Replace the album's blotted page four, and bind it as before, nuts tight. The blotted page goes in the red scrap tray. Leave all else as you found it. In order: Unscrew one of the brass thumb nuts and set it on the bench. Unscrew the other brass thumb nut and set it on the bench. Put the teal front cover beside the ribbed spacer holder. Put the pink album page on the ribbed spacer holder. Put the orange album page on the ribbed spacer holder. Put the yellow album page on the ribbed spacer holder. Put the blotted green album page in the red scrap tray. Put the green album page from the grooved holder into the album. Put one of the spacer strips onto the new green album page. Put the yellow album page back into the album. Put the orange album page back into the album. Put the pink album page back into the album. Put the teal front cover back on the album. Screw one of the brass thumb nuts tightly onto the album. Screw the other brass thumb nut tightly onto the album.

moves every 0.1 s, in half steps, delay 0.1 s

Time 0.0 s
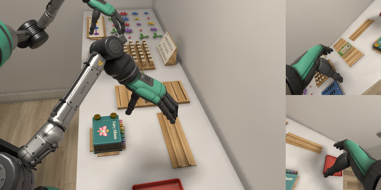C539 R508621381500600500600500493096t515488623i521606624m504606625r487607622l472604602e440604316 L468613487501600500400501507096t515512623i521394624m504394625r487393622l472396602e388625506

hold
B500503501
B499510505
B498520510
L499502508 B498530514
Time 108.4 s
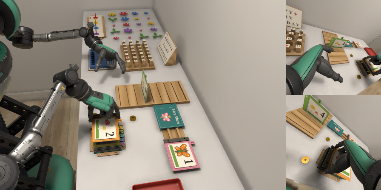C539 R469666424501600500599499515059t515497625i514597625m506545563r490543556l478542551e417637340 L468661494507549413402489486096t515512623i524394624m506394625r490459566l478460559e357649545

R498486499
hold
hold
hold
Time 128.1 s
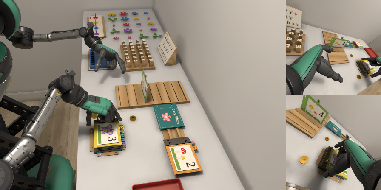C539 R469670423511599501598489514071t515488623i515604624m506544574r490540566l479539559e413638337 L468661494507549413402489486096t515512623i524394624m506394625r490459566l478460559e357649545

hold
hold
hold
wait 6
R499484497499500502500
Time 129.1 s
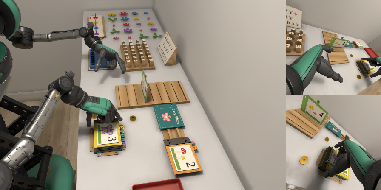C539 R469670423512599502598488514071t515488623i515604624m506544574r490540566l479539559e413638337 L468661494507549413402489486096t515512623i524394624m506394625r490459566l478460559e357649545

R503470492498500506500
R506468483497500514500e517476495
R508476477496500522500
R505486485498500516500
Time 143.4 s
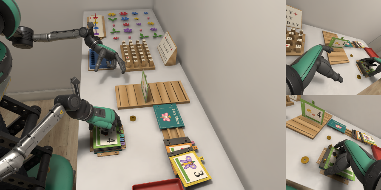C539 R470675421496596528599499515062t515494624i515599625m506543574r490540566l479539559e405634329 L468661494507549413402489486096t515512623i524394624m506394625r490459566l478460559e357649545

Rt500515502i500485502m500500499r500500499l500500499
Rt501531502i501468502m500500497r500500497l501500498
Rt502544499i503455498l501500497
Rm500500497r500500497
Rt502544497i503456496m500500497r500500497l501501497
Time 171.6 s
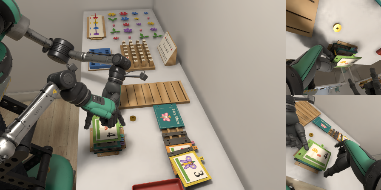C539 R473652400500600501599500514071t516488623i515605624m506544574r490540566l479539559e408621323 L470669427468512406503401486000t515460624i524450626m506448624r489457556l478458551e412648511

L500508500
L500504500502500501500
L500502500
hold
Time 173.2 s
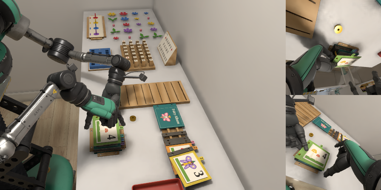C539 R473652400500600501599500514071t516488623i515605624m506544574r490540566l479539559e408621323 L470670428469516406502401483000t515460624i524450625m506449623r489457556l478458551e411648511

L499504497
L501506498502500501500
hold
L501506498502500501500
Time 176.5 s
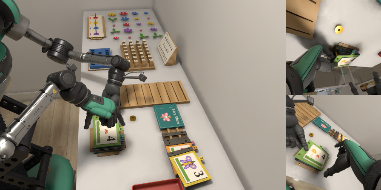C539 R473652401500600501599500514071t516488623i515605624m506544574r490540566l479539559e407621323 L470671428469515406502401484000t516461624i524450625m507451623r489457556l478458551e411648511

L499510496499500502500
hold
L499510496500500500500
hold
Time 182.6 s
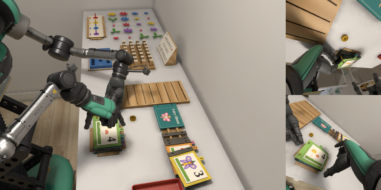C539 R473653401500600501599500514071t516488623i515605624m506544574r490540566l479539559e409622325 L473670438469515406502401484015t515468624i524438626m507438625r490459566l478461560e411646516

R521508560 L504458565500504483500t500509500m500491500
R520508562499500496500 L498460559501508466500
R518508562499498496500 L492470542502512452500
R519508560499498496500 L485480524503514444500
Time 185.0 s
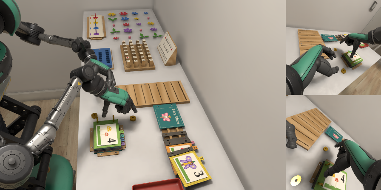C539 R482666429505600500598495517071t516488623i515605624m506544574r490540566l479539559e423636347 L462663461498558418400500503033t515477624i524429626m507429625r490459566l478461560e368645548

hold
R501502503
R501510503
R499518502
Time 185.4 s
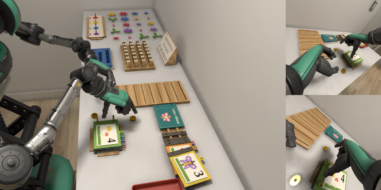C539 R483666429505600500598495517071t516488623i515605624m506544574r490540566l479539559e423636347 L462663461498558418400500503033t515477624i524429626m507429625r490459566l478461560e368645548

R500522500
R500520500
R498512499
R498504499
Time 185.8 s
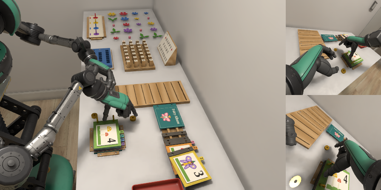C539 R483671429505600500598495517071t516488623i515605624m506544574r490540566l479539559e422637347 L462663461497558418400500503033t515477624i524429626m507429625r490459566l478461560e368645548

R500500500
hold
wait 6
R500474500
R504450499
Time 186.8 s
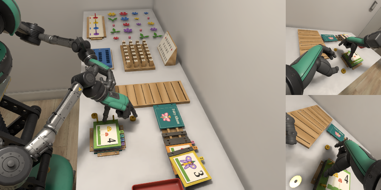C539 R483671429505600500598495517071t516488623i515605624m506544574r490540566l479539559e423637347 L462663461497558418400500503033t515477624i524429626m507429625r490459566l478461560e368646548

R521448495
R543462488
R568478482499502502500
R585490475e523480512
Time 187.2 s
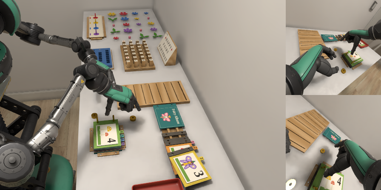C539 R489661427505600500598495517071t516488623i515605624m506544574r490540566l479539559e426633349 L462663461498558418400500503033t515477624i524429626m507429625r490459566l478461560e368645548

R592500473499500502500e523480514
R592504473499500502500
R590510474499502502500 L500498500
R590518474
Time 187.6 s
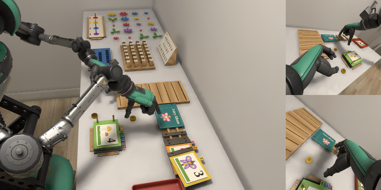C539 R509661422502600500599498516071t516488623i515605624m506544574r490540566l479539559e432630354 L462663461498558418400500503033t515477624i524429626m507429625r490459566l478461560e369646548

R585522475500502500500
R578526477
R568524482500500500500
R555520483
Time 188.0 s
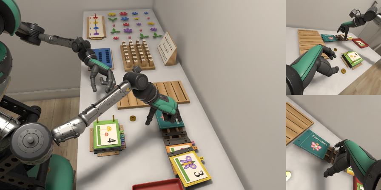C539 R525665417501600500599499515071t516488623i515605624m506544574r490540566l479539559e435628360 L462663461498558418400500503033t515477624i524429626m507429625r490459566l478461560e369646548

R531510490
hold
R500500500
hold
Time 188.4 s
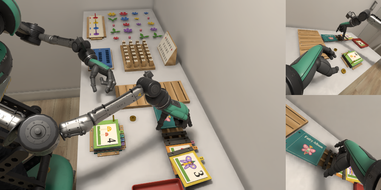C539 R532668415501600500599499516071t516488623i515605624m506544574r490540566l479539559e437627364 L462663461497558418400500503033t515477624i524429626m507429625r490459566l478461560e369646548

hold
hold
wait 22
R502524501
R504546499503498499500
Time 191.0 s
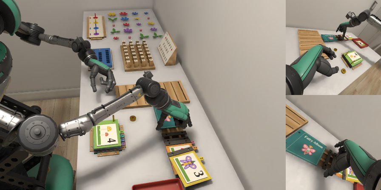C539 R532668415501600500599499515071t516488623i515605624m506544574r490540566l479539559e437628365 L462662461497558418400500503033t515477624i524429626m507429625r490459566l478461560e369646548

R503546499
R501530498
R498514499
hold
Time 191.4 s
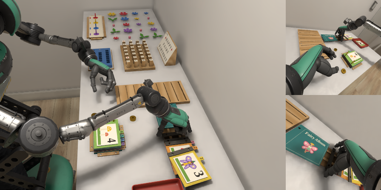C539 R533677415501600501599499516071t516488623i515605624m506544574r490540566l479539559e436630366 L462663461497558418400500503033t515477624i524429626m507429625r490459566l478461560e369646548

hold
Rt500507501i500493501
R500500500t500509501i500490501
Rt499508501
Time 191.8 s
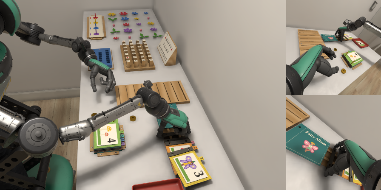C539 R533677415502600501599498516063t516494624i515599625m506544574r490540566l479539559e436630366 L462663461497558418400500503033t515477624i524429626m507429625r490459566l478461560e369646548

Rt499502501i499497501
Rt500517503i500483503m500500499r500500499l500500499
Rt501533501i501467501m500500497r500500497l500500497
Rt502545498i503456497l501500497
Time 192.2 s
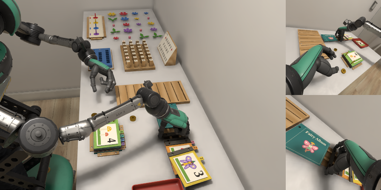C539 R533677415502600501599498516060t515496625i515597625m506544573r490540565l478539558e436630366 L462662461498558418400500503033t515477624i524429626m507429625r490459566l478461560e369646548

Ri503456496m500500497r500500497
Rt502544497m500500497r500500497l501501498
R500494500m500500497l500500498
R500490500m500500497r500500497l500500498
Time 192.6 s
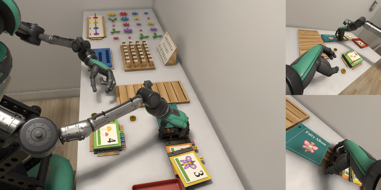C539 R533677415501600501599498516059t515496625i515596625m506544569r490540562l479540555e436630366 L462663461497558418400500503033t515477624i524429626m507429625r490459566l478461560e369646548

R500486500m500500497r500500497l500500498
R500488500
Rm500500497r500501497l500501498
hold
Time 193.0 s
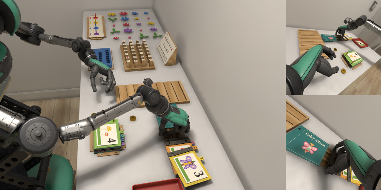C539 R533674415502600501599498516059t515496625i515596625m506544565r490540558l479540553e436629365 L462663461497558418400500503033t515477624i524429626m507429625r490459566l478461560e369646548

hold
R500472500m500501498r499501499l500501499e505484493
R496446501
R478436501
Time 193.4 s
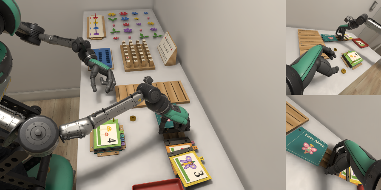C539 R533669415502600501599498516059t515496625i515596625m506545563r490542556l478541551e437627364 L462662461498558418400500503033t515477624i524429626m507429625r490459566l478461560e369645548

R454444505r500502499
R430464505
R411488507499500502500
R402500508
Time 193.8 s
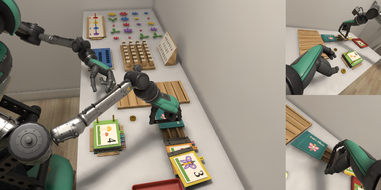C539 R522661416502600501599498516059t515496625i515596625m506545563r490543556l478542551e435627358 L462663461497558418400500503033t515477624i524429626m507429625r490459566l478461560e368645548

R401500510501500503500e468512453
R401500510e469508455
R401502510e469508461
R399504509501500504500e469508468
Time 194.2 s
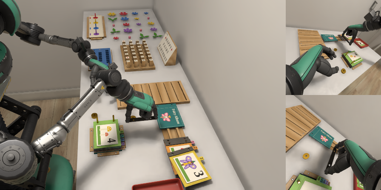C539 R498661418502600501599498516059t515496625i515596625m506545563r490543556l478542551e425631345 L462663461497558418400500503033t515477624i524429626m507429625r490459566l478461560e369646548

R401504510e472506471
R407506510
R416508509
R428508506
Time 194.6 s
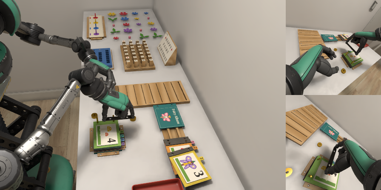C539 R478662420501600501599499516059t515496625i515596625m506545563r490543556l478542551e419633339 L462663461497558418400500503033t515477624i524429626m507429625r490459566l478461560e369646548

R440508506
R465504503
hold
R500500500
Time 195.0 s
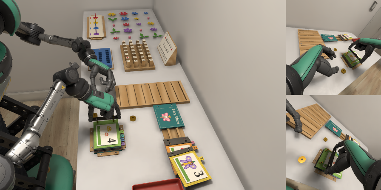C539 R470663421500600501599500516059t515496625i515596625m506545563r490543556l478542551e417633337 L462662461498558418400500503033t515477624i524429626m507429625r490459566l478461560e369646548

hold
R499500504
R497500516504502501500
R497500527
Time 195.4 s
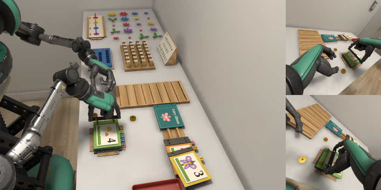C539 R470664422499600502599500516059t515496625i515596625m506545563r490543556l478542551e418634338 L462662461498558418400500503033t515477624i524429626m507429625r490459566l478461560e369646548

R496504528504502501500
R496506524504500501500
R497510514
R499510504
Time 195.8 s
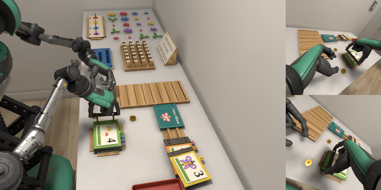C539 R469665427499600504599501515059t515496625i515596625m506545563r490543556l478542551e419636342 L462663461497558418400500503033t515477624i524429626m507429625r490459566l478461560e369646548

R498510499
R500510500
R500508500
hold
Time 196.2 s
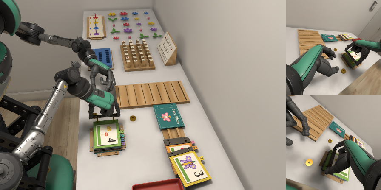C539 R469667427499600504599500515059t515496625i515596625m506545563r490543556l478542551e419637342 L462662461498558418400500503033t515477624i524429626m507429625r490459566l478461560e369646548

hold
hold
R497502501
hold
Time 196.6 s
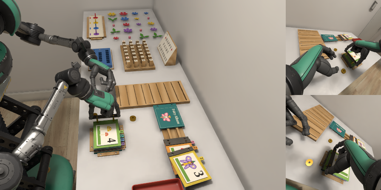C539 R469667427499600504599501515059t515496625i515596625m506545563r490543556l478542551e418637342 L462663461497558418400500503033t515477624i524429626m507429625r490459566l478461560e369646548

R497504501
R498504499
hold
R499502497
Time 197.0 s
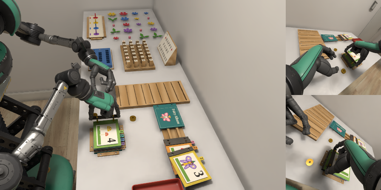C539 R469668427499600504599501515059t514497625i515597625m506545563r490543556l478542551e418637342 L462663461497558418400500503033t515477624i524429626m507429625r490459566l478461560e369646548

R501504498
R502504501
R499504502
R499506502
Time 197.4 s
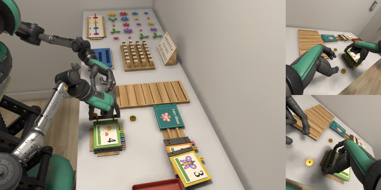C539 R469668427499600504599500515059t515496625i515597625m506545563r490543556l478542551e418637342 L462662461498558418400500503033t515477624i524429626m507429625r490459566l478461560e369646548

hold
R498506499
hold
hold
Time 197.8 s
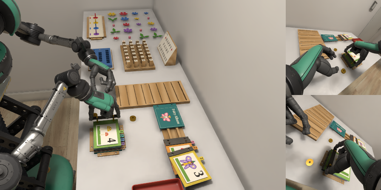C539 R469668427499600505599500515059t514497625i515597625m506545563r490543556l478542551e418638342 L462663461498558418400500503033t515477624i524429626m507429625r490459566l478461560e369646548

R500502500
R502498501
R502498501
hold
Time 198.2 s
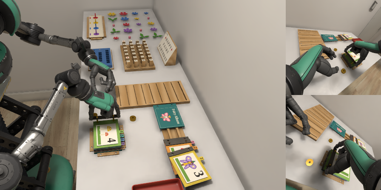C539 R469668427499600504599500515059t515496625i515597625m506545563r490543556l478542551e418638342 L462663461497558418400500503033t515477624i524429626m507429625r490459566l478461560e369646548

hold
R500500500
R500502500
R498502499
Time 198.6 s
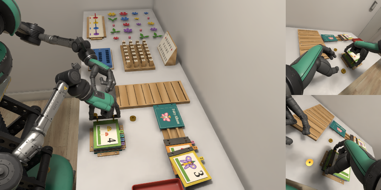C539 R469668427499600504599501515059t515496625i515597625m506545563r490543556l478542551e418638342 L462662461498558418400500503033t515477624i524429626m507429625r490459566l478461560e369646548

R498502499
hold
R500502500
R502502501
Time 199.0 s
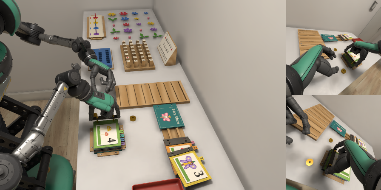C539 R469669427499600504599501515059t515496625i515597625m506545563r490543556l478542551e418638342 L462663461497558418400500503033t515477624i524429626m507429625r490459566l478461560e369646548

hold
R500500500
hold
hold
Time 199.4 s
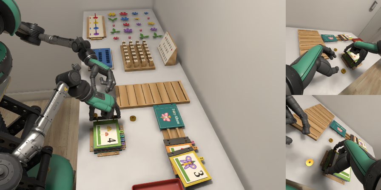C539 R469669427499600504599501515059t515496625i515597625m506545563r490543556l478542551e418638342 L462663461497558418400500503033t515477624i524429626m507429625r490459566l478461560e369646548

R498504499
R498510499
R500512500
R500512500e501498498
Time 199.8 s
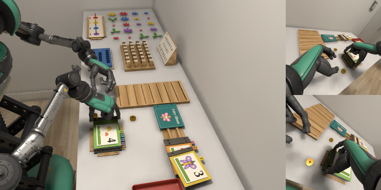C539 R469671427499600504599501515059t515496625i515597625m506545563r490543556l478542551e417638342 L462663461497558418400500503033t515477624i524429626m507429625r490459566l478461560e369646548

hold
hold
hold
hold
R500506500
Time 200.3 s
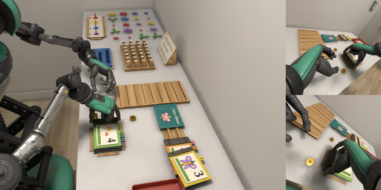C539 R469672427499600504599501515059t515496625i515597625m506545563r490543556l478542551e417638341 L462662461498558418400500503033t515477624i524429626m507429625r490459566l478461560e369646548

R500510500t501533500i502466500
R500508500t500511502i500489502
Rt500499500i500501500
Rt500499500i500501500
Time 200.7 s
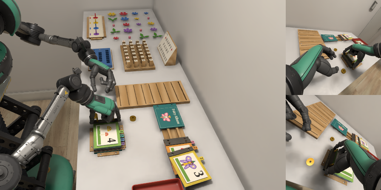C539 R469673427499600504599501515062t515494624i514598625m506545563r490543556l478542551e417638341 L462662461498558418400500503033t515477624i524429626m507429625r490459566l478461560e369646548

Rt500499500i500501500
Rt500499500i500502500
Rt500495499i500505499m500500502r500499501l500499501
Rt501495499i501506499m500499506r500499502l500500503
Rm500498507r500498506l500499503
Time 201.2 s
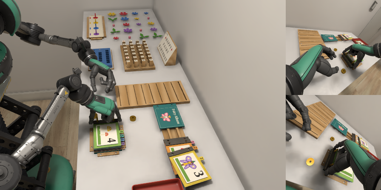C539 R469673427499600504599501515068t514491624i514603624m506545564r490543556l478541551e417638341 L462663461497558418400500503033t515477624i524429626m507429625r490459566l478461560e369646548

Rm500499507r500499504l501498506
Rm500500506r500499507
Rr500499505l500500503
Rr500499503l500500502
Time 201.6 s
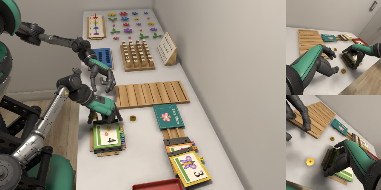C539 R469673427499600504599501515070t515488623i515604624m506543572r490541563l479539558e417638341 L462663461497558418400500503033t515477624i524429626m507429625r490459566l478461560e369646548

Rm500500501r500500502
Rr500500501
Rl501500501
hold
R498496499
R500474500
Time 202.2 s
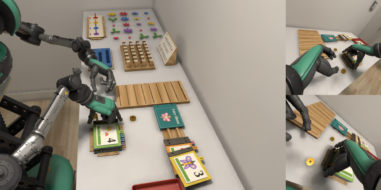C539 R469673427499600504599501515071t515488623i515604624m506543574r490540566l479539559e417638341 L462663461497558418400500503033t515477624i524429626m507429625r490459566l478461560e369646548

R501454496
R504454478498500499500
R505464455496500499500
R506474443494500500500
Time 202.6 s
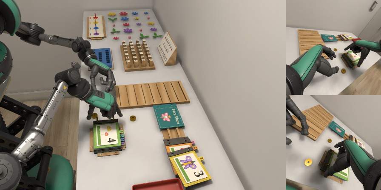C539 R470665424499600503599500515071t515488623i515604624m506543574r490540566l479539559e417634338 L462663461497558418400500503033t515477624i524429626m507429625r490459566l478461560e369646548

R507482443494498500500
R504490465
hold
R500500500
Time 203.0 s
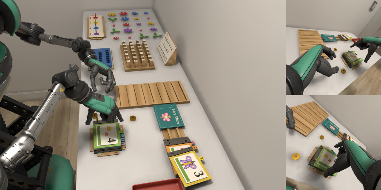C539 R471662415499600500599500516071t515488623i515604624m506543574r490540566l479539559e414631333 L462662461497558418400500503033t515477624i524429626m507429625r490459566l478461560e369646548

hold
R505500498
R533500486500498500500
R562498473500496500500e506484496
